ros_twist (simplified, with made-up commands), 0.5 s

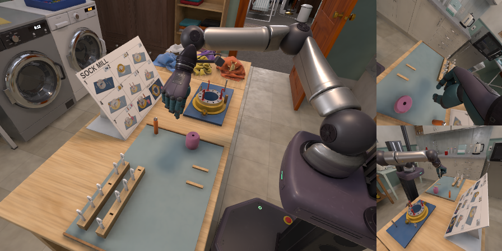R 516 36 192, 0 2 -100, -6 100 2, 5, tips 15 32 125, 15 61 126, 6 44 74, -10 40 66, -21 39 60. Base. Camera 286 516 624, 28 -69 -67, -90 -43 7

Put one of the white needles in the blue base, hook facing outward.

twist: {linear: {x: 0.045, y: 0.286, z: -0.034}, angular: {x: -0.04, y: 0.00, z: 0.07}}
gripper: {position: 0.005}
thumb: {thumb_x: 0.000, thumb_y: 0.000, thumb_z: 0.000}
index: {index_x: 0.000, index_y: 0.000, index_z: 0.000}
middle: {middle_x: 0.000, middle_y: 0.000, middle_z: 0.000}
ring: {ring_x: 0.000, ring_y: 0.000, ring_z: 0.000}
little: {little_x: 0.000, little_y: 0.000, little_z: 0.000}
cmd_vel: {linear: {x: 0.000, y: 0.000}, angular: {z: 0.000}}
